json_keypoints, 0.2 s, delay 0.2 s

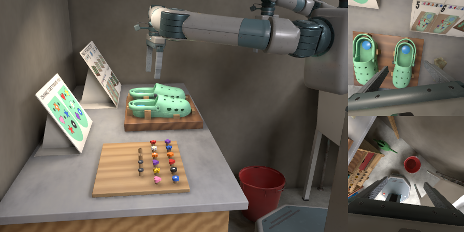R 507 -124 248, 0 0 -100, 0 -100 0, 128. L 672 450 171, 6 8 -100, 96 -28 3, 126. Base. Camera -581 1276 501, 75 -57 -34, -60 -80 0
{"right": {"points": [507.4, -124.0, 368.2, 507.2, -50.2, 248.1, 507.1, -198.2, 248.3]}, "left": {"points": [665.8, 440.2, 290.4, 742.6, 428.8, 173.2, 602.4, 470.3, 168.7]}, "base": [0.0, 0.0, 0.000]}

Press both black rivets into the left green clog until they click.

{"right": {"points": [507.4, -124.2, 368.2, 507.1, -50.2, 248.1, 507.1, -198.2, 248.2]}, "left": {"points": [662.5, 445.1, 246.1, 725.4, 407.6, 126.1, 600.7, 484.1, 126.0]}}
